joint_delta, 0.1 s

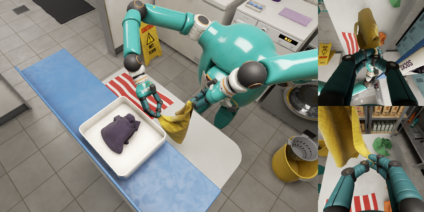R joints 112 71 -92 100 142 -40 33, 526 -59 1083, 15 76 -64, 99 -10 11, 0, tips 0 -1 145, 12 2 145, -12 4 147. L joints 169 59 -137 101 -18 50 37, 457 60 1217, 21 -47 -86, 98 11 18, 0, tips 0 -3 143, 12 2 144, -12 -3 147. Torso joints 460. Base. Camera 846 239 1809, -41 -37 -83, -70 72 2

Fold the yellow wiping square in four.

R473503512502514514477500t500529479i500479488m500474483 L498484521464488554511501t500475481i500518489m500526484 B500500500
